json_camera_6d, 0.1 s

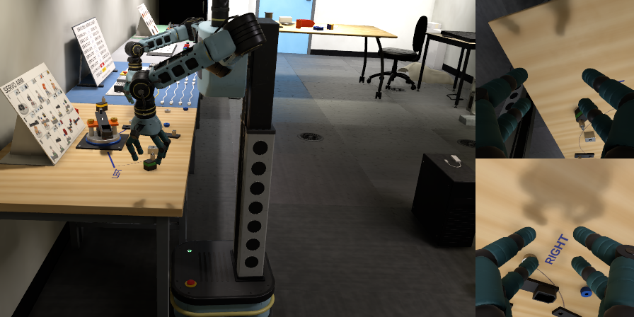R -452 -264 2188, -2 95 32, 87 -14 47, 37, tips 18 -27 131, 19 26 131, -19 27 131, -19 -27 131. L -260 -10 1433, -2 85 53, -97 -14 20, 54, tips 19 35 131, 19 -35 131, -19 -35 131, -19 35 131. Base. Camera 674, 6 -93 -37
{"right": {"position": [-0.452, -0.264, 2.188], "rotation": [-0.490, -0.283, 0.825, 0.872, -0.143, 0.469], "gripper": 0.037, "thumb": [0.018, -0.027, 0.131], "index": [0.019, 0.026, 0.131], "middle": [-0.019, 0.027, 0.131], "ring": [-0.019, -0.027, 0.131]}, "left": {"position": [-0.260, -0.010, 1.433], "rotation": [-0.241, 0.509, -0.826, -0.970, -0.141, 0.196], "gripper": 0.054, "thumb": [0.019, 0.035, 0.131], "index": [0.019, -0.035, 0.131], "middle": [-0.019, -0.035, 0.131], "ring": [-0.019, 0.035, 0.131]}, "base": [0.000, 0.000, 0.000]}

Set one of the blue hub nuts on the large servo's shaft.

{"right": {"position": [-0.466, -0.281, 2.263], "rotation": [0.001, -0.304, 0.953, 0.999, 0.051, 0.015], "gripper": 0.037, "thumb": [0.018, -0.026, 0.131], "index": [0.019, 0.027, 0.131], "middle": [-0.019, 0.027, 0.131], "ring": [-0.019, -0.027, 0.131]}, "left": {"position": [-0.260, -0.010, 1.433], "rotation": [-0.241, 0.509, -0.826, -0.970, -0.140, 0.197], "gripper": 0.054, "thumb": [0.019, 0.035, 0.131], "index": [0.019, -0.035, 0.132], "middle": [-0.019, -0.035, 0.132], "ring": [-0.019, 0.035, 0.132]}, "base": [0.000, 0.000, 0.000]}
